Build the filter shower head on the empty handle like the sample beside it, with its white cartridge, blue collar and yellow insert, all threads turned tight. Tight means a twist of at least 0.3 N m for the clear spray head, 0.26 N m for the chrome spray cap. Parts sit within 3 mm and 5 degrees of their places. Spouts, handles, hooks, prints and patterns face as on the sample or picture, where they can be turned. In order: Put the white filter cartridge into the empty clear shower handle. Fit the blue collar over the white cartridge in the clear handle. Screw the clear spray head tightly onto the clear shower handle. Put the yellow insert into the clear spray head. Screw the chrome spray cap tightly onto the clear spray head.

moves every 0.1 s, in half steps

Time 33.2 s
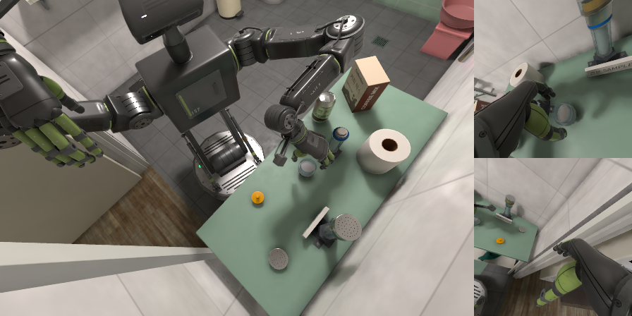C565 R419573303499600500552500414096t515488623i521606624m504606625r487607622l472604602e354579316 L534662317500600500404500528071t515497625i524410625m506410625r490460566l478461560e558607383

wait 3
L501498503
hold
hold
L502506501
L502514501
L502522501
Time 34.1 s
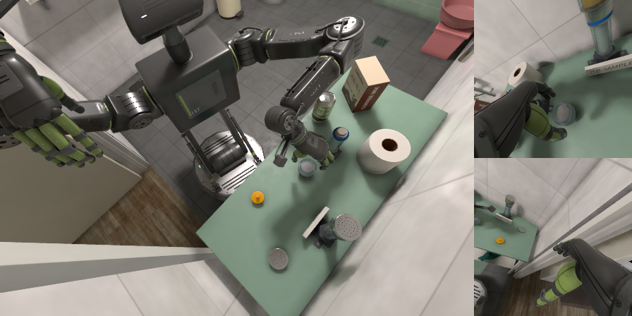C565 R419573303499600500552500414096t515488623i521606624m504606625r487607622l472604602e354579316 L534665317500600500404500528071t515497625i524410625m506410625r490460566l478461560e558608383

L500528500
L499530502
L499526502e501508496
L501520503e499504497
L501514503
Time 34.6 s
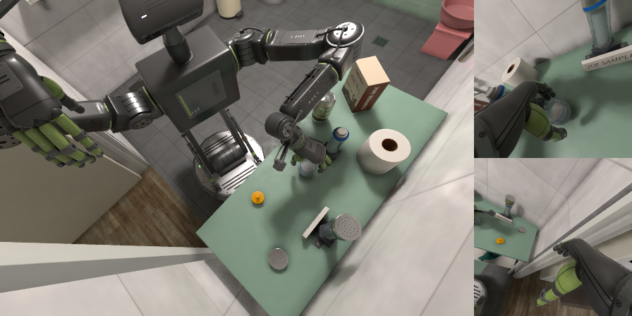C565 R419573302499600500552500414096t515488623i521606624m504606625r487607622l472604602e354579316 L534672317500600500404500528072t515497625i524410625m506410625r490460566l478461560e558611382

L501510503
L502506501
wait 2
L499498502
hold
Lt500495500i500506500m500506500
Lt500489500i500512500m500512500
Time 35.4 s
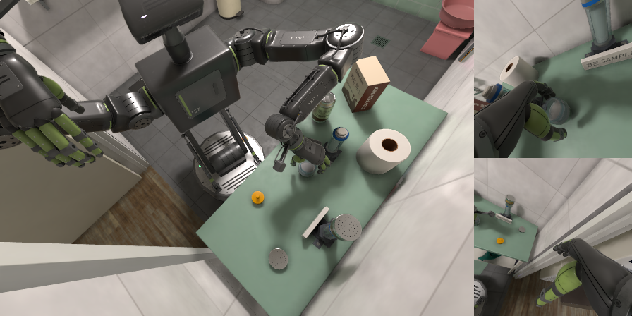C565 R419573303499600500552500414096t515488623i521606624m504606625r487607622l472604602e354579316 L534673317500600500404500528070t515496625i524411625m506411625r490460566l478461560e559612382

Lt500489500
Lt500492500i500505500m500505500
Lt500501500
Lt501493499i500504499m500503499r500500499l501500499
Lt501484498i499509499m500508498r500500497l501500497
Lt502477497i499511499m500510498
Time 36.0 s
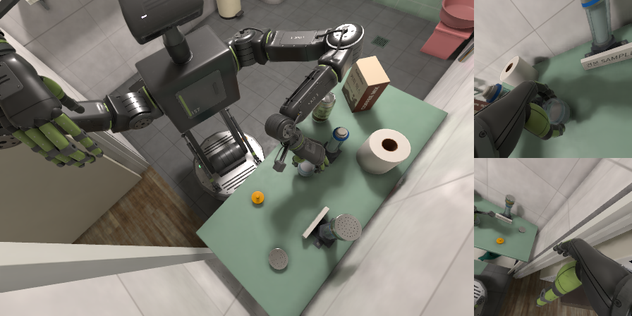C565 R419573303499600500552500414096t515488623i521606624m504606625r487607622l472604602e354579316 L534673317500600500404500528051t515487624i524421625m506421625r490460565l479461559e559612382

L502498501500498500500i499511499r500500497
L502492501500494500500t501477496i499514498m500512498r500500497l501499497
L499482502500492500500
L499472502500488500500t501478496r500500497
L499464502500482500500t501479497i499512499m500510498r500500497l500500498
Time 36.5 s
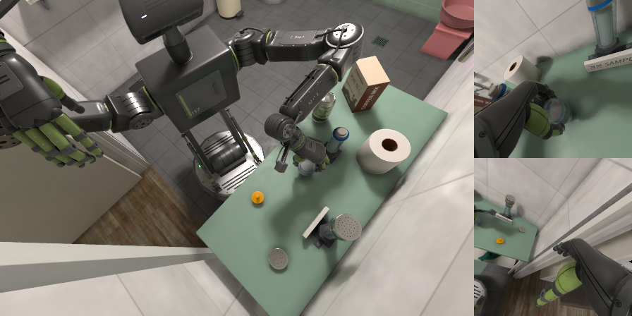C565 R419573303499600500552500414096t515488623i521606624m504606625r487607622l472604602e354579316 L534670317500600500402500522050t515487625i524422625m506422625r490460561l479460555e558611381

L501450503500476500500t501481497i499511499m500509498l500500498e481456492
L503440502500472500500t501482497i499510499r500499497l500500498e472432496
L502434504500468500500t501484498i499509499m500508499l500499498e463424497
L504432505500466500500t501485498m500507499e460428499
L506430506500466500500t500486498i499508499r499499499e459430504
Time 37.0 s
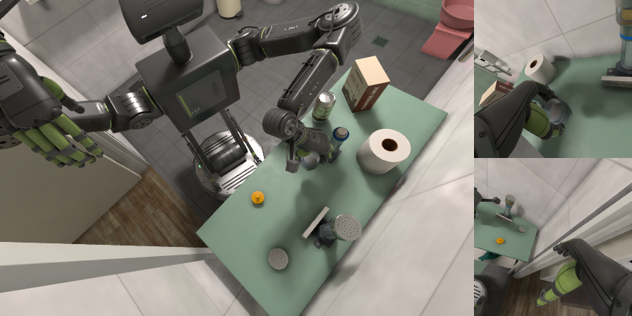C565 R419573302499600500552500414096t515488623i521606624m504606625r487607622l472604602e354579316 L535655317500600500400500495050t515487625i524422626m506422626r490459557l479460552e550595380

L509430508500466500500t500487498m500506498l500499499e458434505
L512432511500466500500t500488499i499507499r500499499e456436509
L518432512500464500500t501487499r500498499e456444512
L523434516500464500500t501485498i499508499e469462510
L529440522502466501500t501482498i499509499m500507499e485478512
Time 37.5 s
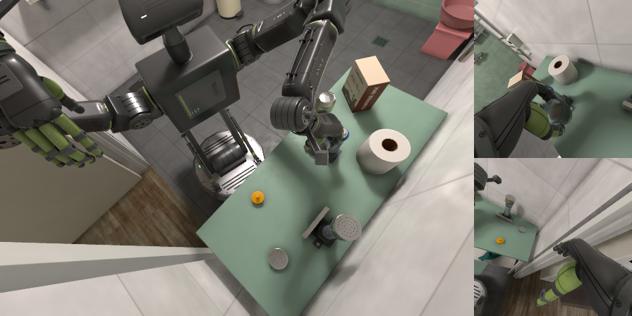C565 R418573302499600500552500414096t515488623i521606624m504606625r487607622l472604602e354579316 L538637320500600500407500462050t515488624i524422625m506423625r490457556l478459551e539580382

L537452527502466501500t501481498e493482514
L545462533500466500500e489480519
L549476538500466500500t501483498m500508498e497486522
L551486539500468500500
L545496533501472498500t501486498i499508499m500507498
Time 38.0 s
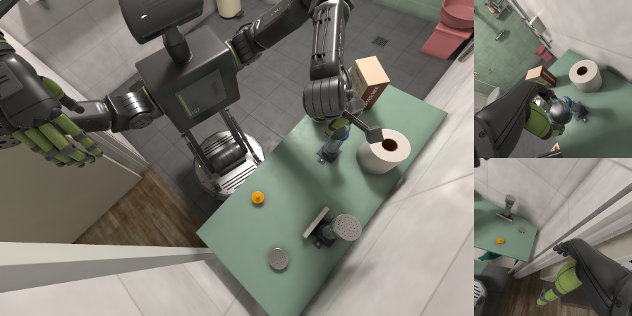C565 R419573303499600500552500414096t515488623i521606624m504606625r487607622l472604602e354579316 L550628328499600500423499436050t515487625i524422626m506422625r490457556l478459551e539576387

L537500527501478498500m500506499
L525502519500484500500t501487499
L517500514500490500500t501486499
L511500509500494500500t501485499
L507500507500496500500t501484498m500507498
